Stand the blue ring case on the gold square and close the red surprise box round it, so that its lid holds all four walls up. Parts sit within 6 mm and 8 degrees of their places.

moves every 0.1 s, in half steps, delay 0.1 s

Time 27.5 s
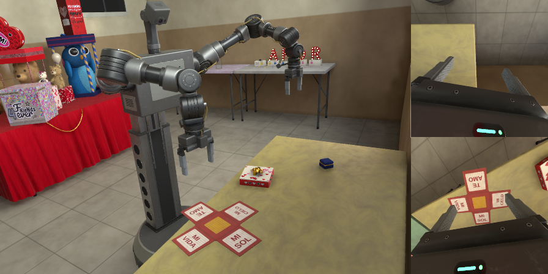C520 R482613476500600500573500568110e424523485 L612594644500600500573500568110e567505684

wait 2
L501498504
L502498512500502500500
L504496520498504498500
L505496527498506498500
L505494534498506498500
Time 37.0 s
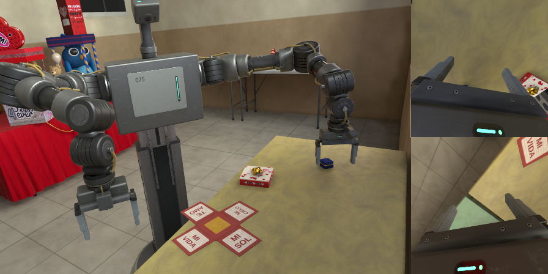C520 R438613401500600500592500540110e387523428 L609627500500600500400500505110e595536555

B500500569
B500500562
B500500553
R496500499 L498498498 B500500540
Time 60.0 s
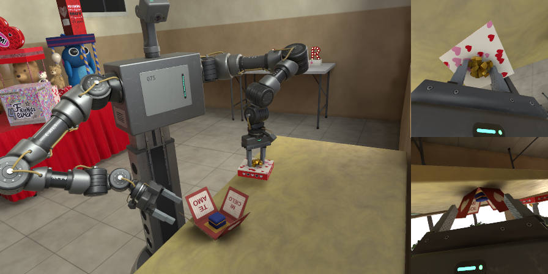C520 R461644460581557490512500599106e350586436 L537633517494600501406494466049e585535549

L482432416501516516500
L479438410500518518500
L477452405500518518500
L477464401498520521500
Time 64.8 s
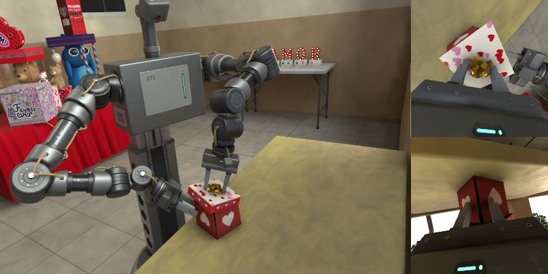C520 R479643458581557490512500599039e367590430 L494624456474597500404475512049e544534504

hold
hold
L500508500499500486500
L500516500499498472500
R500502500 L498518500497498464500
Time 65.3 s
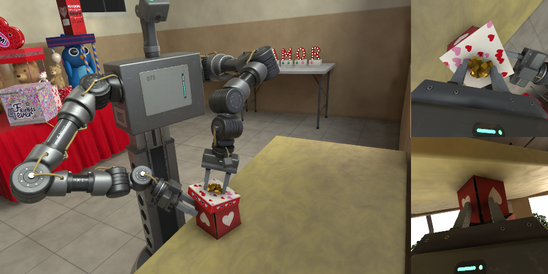C520 R479643458581557490512500599039e367590430 L494625456480598500403480512049e539533502

R498504498 L498518500497500466500
R494506501 L500518502498500478500
R488506502 L504518501
R474504505 L509516502
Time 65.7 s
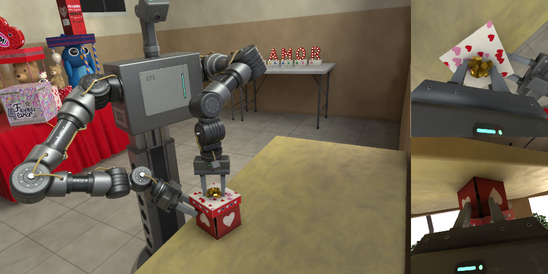C520 R478644458581557490512500599039e366590431 L493629456499600498401500511049e531533499

R464502505 L509514502
R458500506 L505510503
R462496503 L500508502
R476496503
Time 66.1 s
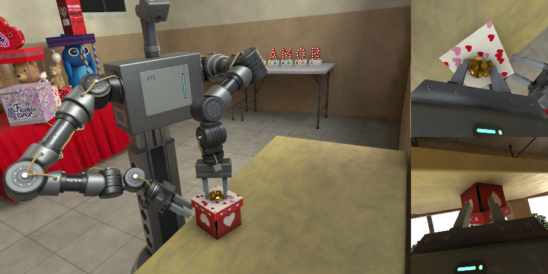C520 R471644459581557490512500599039e358589433 L495632456499600498401499511049e531534499

L502504500
hold
hold
hold
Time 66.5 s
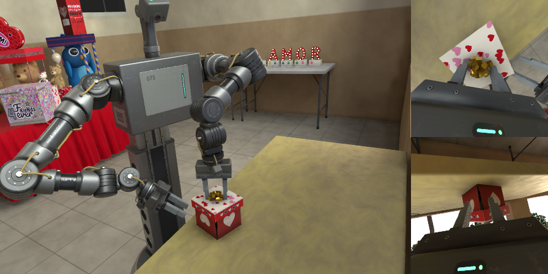C520 R469644459581557490512500599039e357588434 L495632456500600499401500511049e531534499

L500502500
L500500500500500500529
hold
hold
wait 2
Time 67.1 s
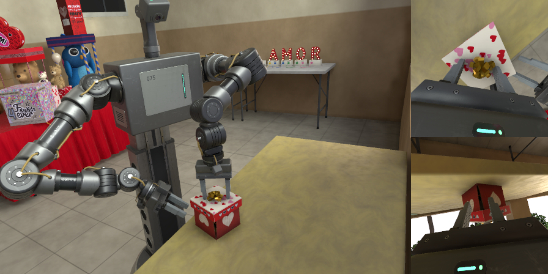C520 R469644459581557490512500599039e357588434 L495632456500600499401500511078e531534499

hold
R498500500 L500494500
R490494502 L502468500
R480488504 L506438499
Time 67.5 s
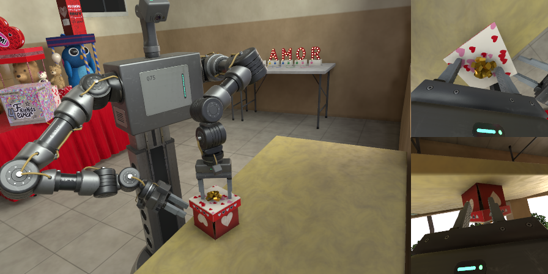C520 R468643459581557490512500599039e356588434 L495630456500600499401500511078e531533499

R472482503 L516414499
R470482504 L526408499
R472482503 L534418497
R478486504 L534438497
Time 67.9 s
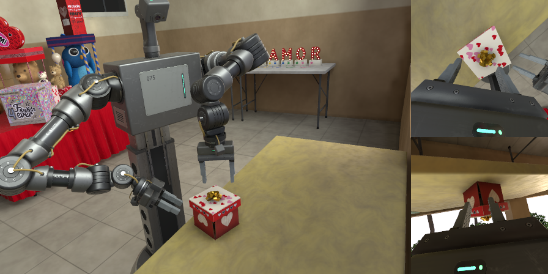C520 R462640460581557490512500599039e350584435 L500612456500600498401500511078e535521503

R488492502 L522466498
hold
hold
hold
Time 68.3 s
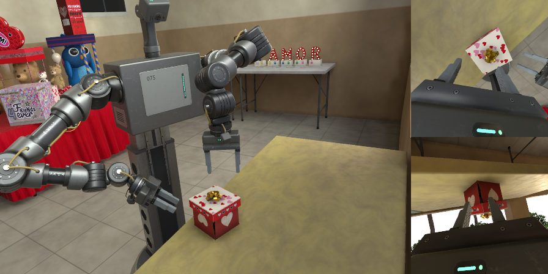C520 R461639460581557490512500599039e349583435 L502608456500600498401500511078e536518504

hold
hold
hold
hold
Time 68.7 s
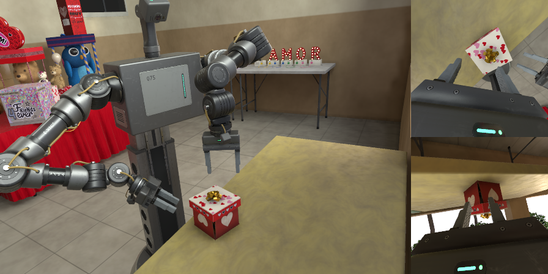C520 R461639460581557490512500599039e349583435 L502608456500600498401500511078e536518504

hold
hold
hold
hold
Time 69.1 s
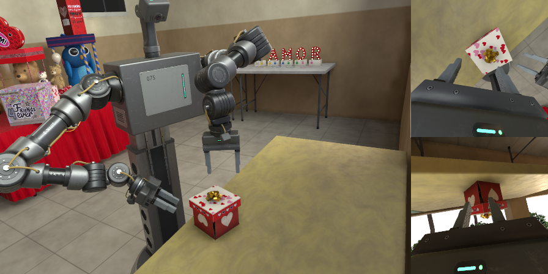C520 R461639460581557490512500599039e349583435 L502608456500600499401500511078e536518504

done
